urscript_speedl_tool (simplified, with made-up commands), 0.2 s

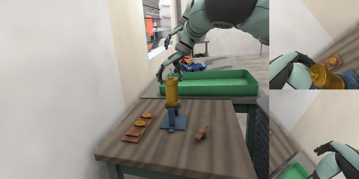R 211 97 952, 0 100 0, -95 0 30, 81, tips 13 -10 103, 18 89 104, 3 90 105. L 120 197 669, 0 100 1, 99 0 -15, 63, tips 13 -2 104, 17 -77 105, 4 -77 105. Camera 391, -4 31 95, 99 14 0

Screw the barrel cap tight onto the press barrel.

right: speedl(in_tool([0.000, 0.000, 0.000, 0.00, 0.00, 0.00]), a=5)
right: rq_move(0)
right: set_thumb([0.000, 0.000, 0.000])
right: set_index([0.000, 0.000, 0.000])
right: set_middle([0.000, 0.000, 0.000])
left: speedl(in_tool([-0.002, -0.001, 0.001, 0.00, -0.02, -1.92]), a=5)
left: rq_move(56)
left: set_thumb([0.000, 0.000, 0.000])
left: set_index([0.000, 0.000, 0.000])
left: set_middle([0.000, 0.000, 0.000])
